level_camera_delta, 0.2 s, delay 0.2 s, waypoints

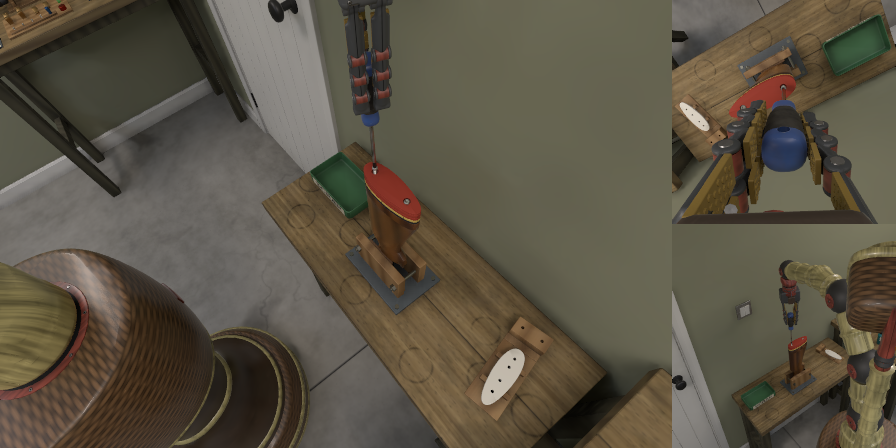R -3 311 380, 1 100 1, -18 -1 98, 30. Base. Camera 813, -12 86 51, 99 13 0

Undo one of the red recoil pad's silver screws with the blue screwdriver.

R500496500500497500470 B500500500
